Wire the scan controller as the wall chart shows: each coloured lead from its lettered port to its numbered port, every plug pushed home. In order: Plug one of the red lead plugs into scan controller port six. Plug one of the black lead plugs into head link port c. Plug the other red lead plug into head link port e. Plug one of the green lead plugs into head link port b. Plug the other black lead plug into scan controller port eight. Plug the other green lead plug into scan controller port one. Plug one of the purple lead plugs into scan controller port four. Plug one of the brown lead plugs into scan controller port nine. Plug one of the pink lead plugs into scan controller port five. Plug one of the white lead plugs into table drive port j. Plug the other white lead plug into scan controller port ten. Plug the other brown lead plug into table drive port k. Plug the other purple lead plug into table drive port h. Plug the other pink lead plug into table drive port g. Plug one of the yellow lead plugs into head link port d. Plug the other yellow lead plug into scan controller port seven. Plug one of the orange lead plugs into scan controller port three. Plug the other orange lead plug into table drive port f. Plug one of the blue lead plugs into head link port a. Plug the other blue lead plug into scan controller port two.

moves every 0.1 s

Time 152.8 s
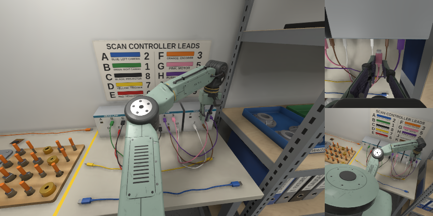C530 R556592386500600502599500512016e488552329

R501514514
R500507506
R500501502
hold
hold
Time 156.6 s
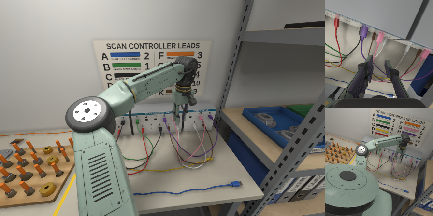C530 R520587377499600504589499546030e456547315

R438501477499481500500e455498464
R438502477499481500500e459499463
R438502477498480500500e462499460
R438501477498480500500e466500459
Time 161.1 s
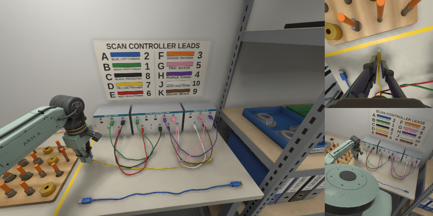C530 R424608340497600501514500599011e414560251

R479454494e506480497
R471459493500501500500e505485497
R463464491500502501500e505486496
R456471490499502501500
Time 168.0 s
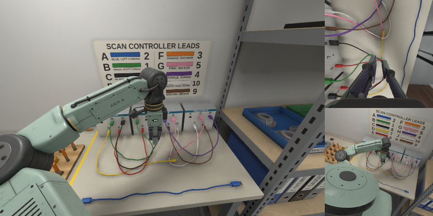C530 R496594347499600501513501401015e429556292

R526547491e500520511
R513544496e496520505
R504530499
R500514500
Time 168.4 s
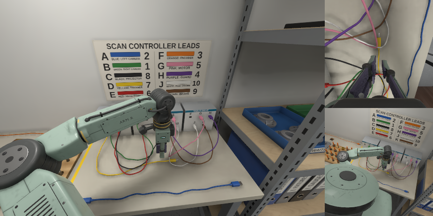C530 R502609346499600500511500401015e429563295

hold
R500501500
hold
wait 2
R500505500501501500500
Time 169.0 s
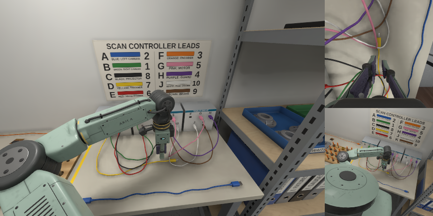C530 R501610346500600500512500401015e428564295

R500511501501502500500
R499516501500503499500
R500517501500503499500
R500516501500502500500
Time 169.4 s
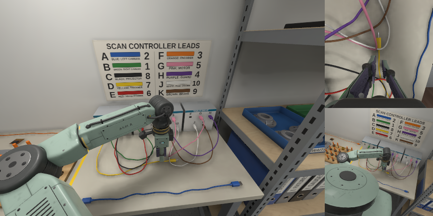C530 R501616346501600501508501400015e427568295

R500513500
R500510500
R500508500500500500485
R500505500
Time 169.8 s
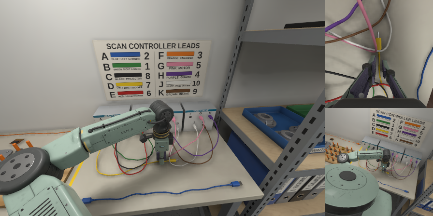C530 R501621346500600500507500400014e427570295

hold
hold
hold
R500500500
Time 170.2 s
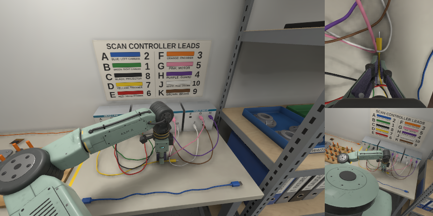C530 R501621346500600500507500400003e427571295

hold
hold
R500499500
R500495500500500502500e502492501
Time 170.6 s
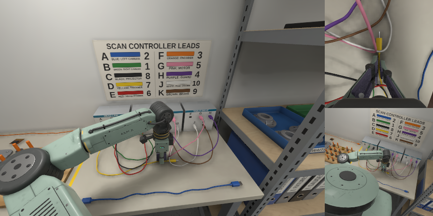C530 R501621346500600500507500400003e427571295

R500489499500500506500e507483505
R502486498499500515500e521469517
R502486497498500523500
R503485496498500529500
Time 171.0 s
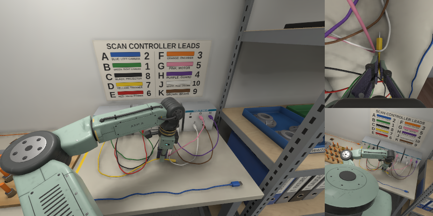C530 R502616345481598499507500400003e435559302

R501486494498499528500
R498490488499498519500
R494495482499496509500e508486499
R491498476499494503500
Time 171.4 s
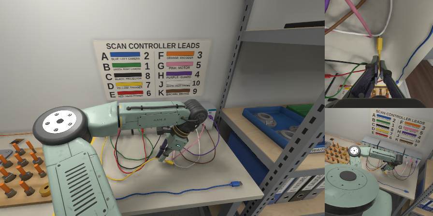C530 R501612341454589496510501400003e446549308

R490500474500493500500
R490502473500492498500
R490504475500493496500
R491508482501496488500
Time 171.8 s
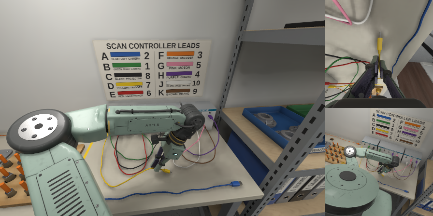C530 R498612331455589492519501402003e440549302

R493511489503498480500e459524464
R493514493505499475500e454535455
R494516495505500474500e457546453
R496513497504500479500e469541461
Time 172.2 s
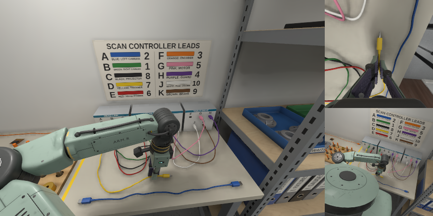C530 R494617326483599497522501402003e422563284

R497508499503500487512
R499504499502500495500
hold
R500500500500500500500
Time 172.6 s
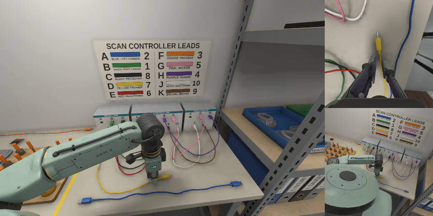C530 R493620325500600501522501402015e417570277

R500499501500500500511
R500495500
R501490500500500499500
R508483502500500498500
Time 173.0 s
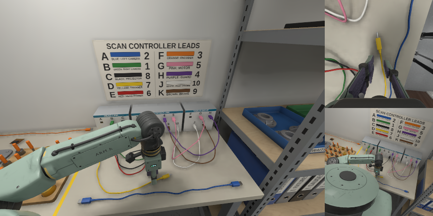C530 R494618325501600501522501402026e418570277

R516479504500500498500
R521480504
R519486503500500499500
R512493502e506492509
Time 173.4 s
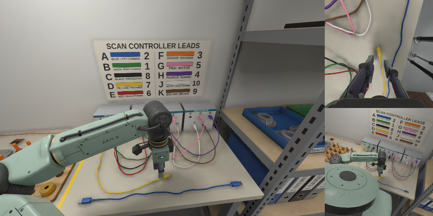C530 R500611327503600501522501402026e421565284

R505498501500500499500
R501499501
hold
hold
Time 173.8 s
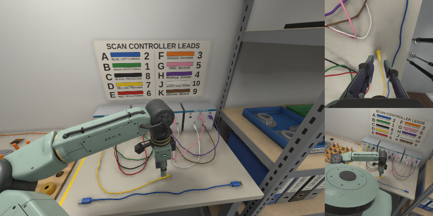C530 R502610327504600501522500402026e422564284

hold
R501503500500498500497
R501507500500494500500
R501513499500490500500
R500516499500489500500
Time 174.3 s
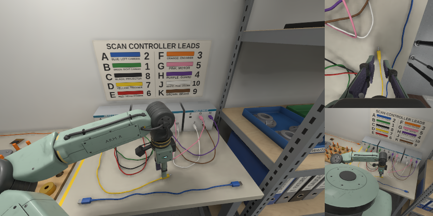C530 R503612327503600501529500404023e422565284

R501516500500492500500
R501515500500496500500
R500513500e499502499
R500511500
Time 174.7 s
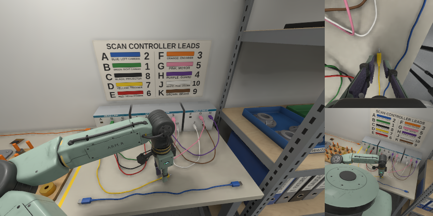C530 R503619327503600501537500407023e421566284

R500506500
hold
hold
R500500500500500500476
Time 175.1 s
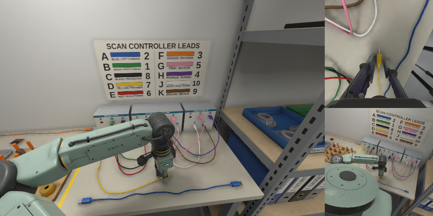C530 R503621327503600502537500407023e421567284

hold
hold
hold
hold
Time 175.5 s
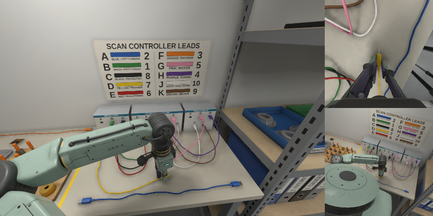C530 R503621327503600502537500407011e421567284

hold
hold
hold
hold
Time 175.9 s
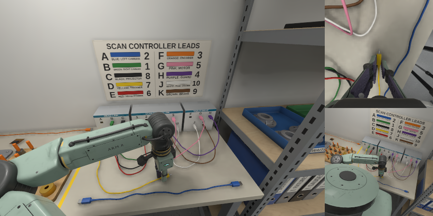C530 R503621327503600502537500407011e421567284

hold
R500492500
R499483500500498500500
R498472503500491500500
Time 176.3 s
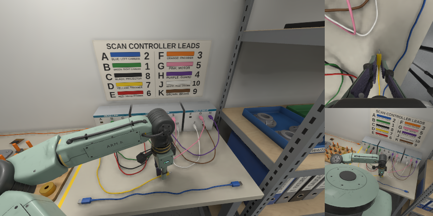C530 R503616327503600502539500408011e421565284

R497466509500482500500
R493469522500474500500e508474499
R490476534499470500500e509475502
R489481540499468499500e511479506
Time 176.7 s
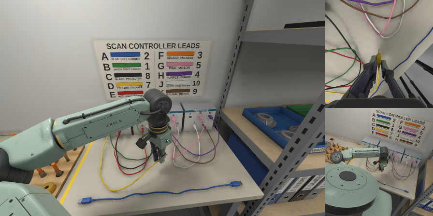C530 R499604338503600502571499429011e424556284

R488482543501467500500e513480509
R488483543501467501500e514484512
R488483542501468500500e512497518
R488484542501468500500e513499519
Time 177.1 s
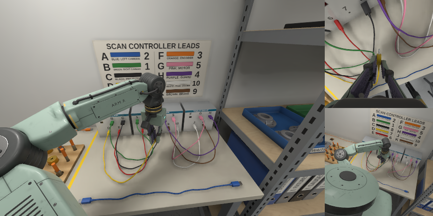C530 R494596356502600503596499471011e430550290

R488485542501469501500e516492518
R489488539501471501500e517489516
R490495535501476500500e515493515
R492509530501486500500
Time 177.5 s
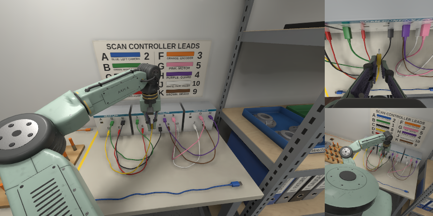C530 R489592372500600503600499510011e437547297

R495521524
R497529517501499501500
R498532512
R499531509e499513506
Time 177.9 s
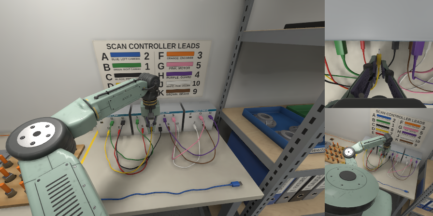C530 R488605379499600504599500512011e438553302

R500527507e500510505
R500517504
R500507502
hold
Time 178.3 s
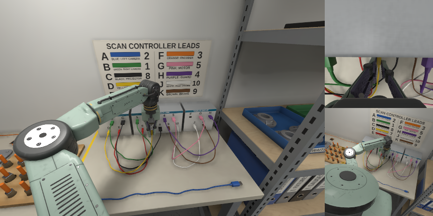C530 R488611381499600504599500512011e438556304

R500501500
hold
hold
hold
R499500503
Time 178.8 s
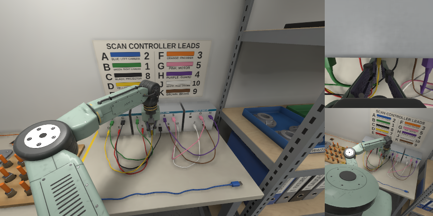C530 R488611381499600504599500511011e438556304

R498500507501499500500
R498501509
R499501510
R500500511
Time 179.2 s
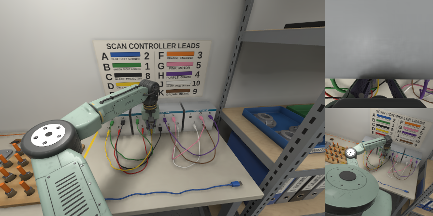C530 R487611385499600504599500512011e439557305

R499500511
R499500512
R499500511
R499500510
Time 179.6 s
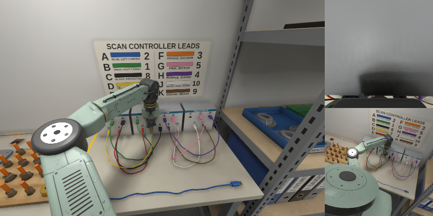C530 R487611387499600503599500512011e441558308

R500500505
R500500502
R500500498e496495494
R500500498502500500500
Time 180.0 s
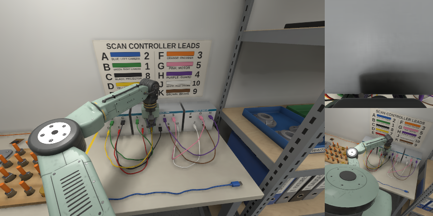C530 R487611387499600505599500512011e441558307

hold
hold
R501500498500500500511
hold
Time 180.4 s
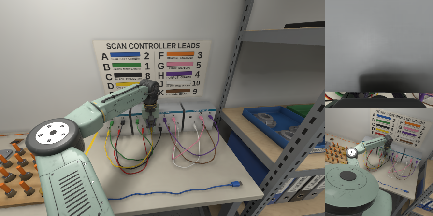C530 R487611387499600505599500513014e440557307

R500499499
hold
R500496499
R501489496
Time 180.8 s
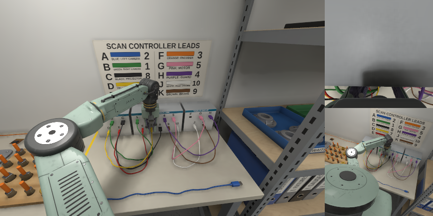C530 R487610386499600505599500513022e440557306

R502477487
R502465475499500500500
R503459465e492476478
R504461458498500500500e490478475
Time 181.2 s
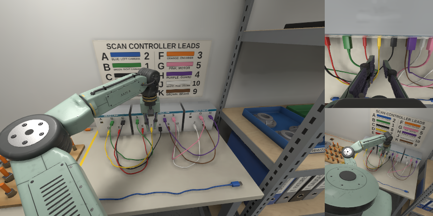C530 R489595375499600505599500513022e438550300

R504470462e489493482
R503480473e491504491
R502489485e496503496
Re499499498
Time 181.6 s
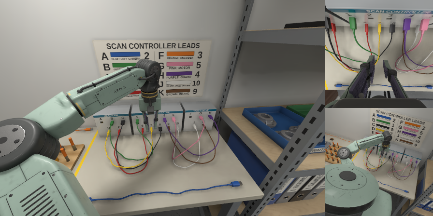C530 R490587364499600504599500513022e434548294

R500499499
hold
hold
B500502500
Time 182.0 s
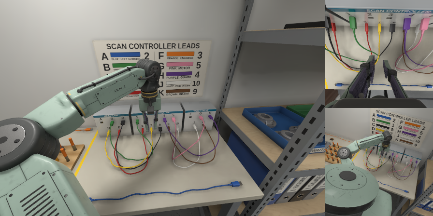C530 R490587364499600503599500513022e434548294

B501509500
B502517500
B503526500
B504532500
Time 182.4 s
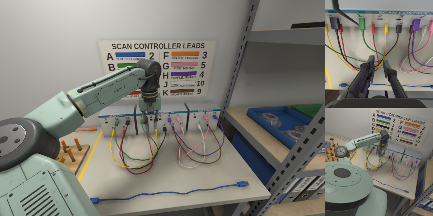C530 R490587364499600503599500513022e436548294

B505536499
B505536499
B505536500
B504532500
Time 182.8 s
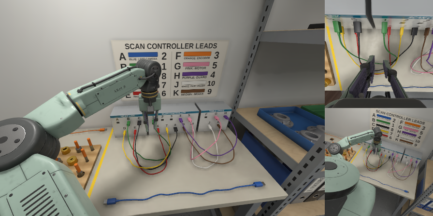C530 R490587364499600503599500513022e436548295

B504527500
B503519500
B501510500
hold
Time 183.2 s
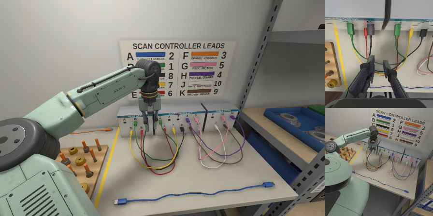C530 R490588364500600503599500513022e435548294

hold
hold
hold
hold
hold
